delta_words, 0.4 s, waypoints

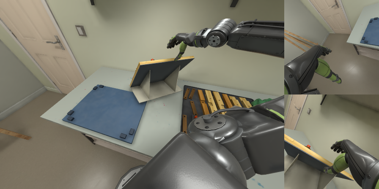R 169 205 531, -25 88 40, -34 -46 82, 73, tips 15 4 125, 21 93 125, 4 91 125, -12 92 122, -27 92 108. L -539 128 -17, 0 100 0, 62 0 -78, 96, tips 15 12 123, 21 -106 124, 4 -106 125, -13 -107 122, -28 -104 102. Base. Head -38 45. Camera 549, 0 71 71, 100 0 0

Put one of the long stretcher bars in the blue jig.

R left 3 away 4 tipaway 0 close 10t500503500i500496500m500498500r500498500l500499500 L right 0 tipaway 0
